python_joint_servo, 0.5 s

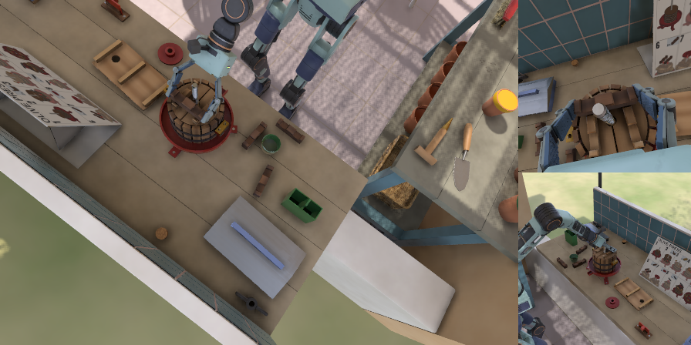R joints 28 41 41 109 61 -19 101, 695 49 210, 70 8 -71, 11 -99 0, 109. Torso joints 392. Base. Camera 944 368 1019, -29 -6 -96, -67 73 16
arm.servo_j([0.494, 0.724, 0.711, 1.894, 1.057, -0.331, 1.763])
arm.gripper.move(0.109)
torso.move(0.392)
base.move(0.000, 0.000, 0.000)

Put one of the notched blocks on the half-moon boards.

arm.servo_j([0.502, 0.754, 0.724, 1.893, 1.014, -0.353, 1.787])
arm.gripper.move(0.098)
